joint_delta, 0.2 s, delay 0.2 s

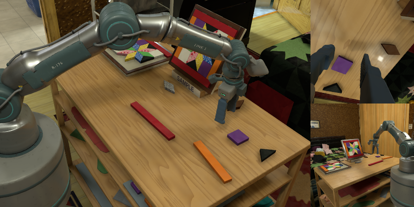R joints 39 55 59 10 58 45, 634 -447 80, 19 2 -98, 98 3 20, 63. Torso joints 79. Base. Camera -279 -870 840, 60 52 -61, 66 -75 2

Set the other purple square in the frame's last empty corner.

R540578381467523639500 B500500500
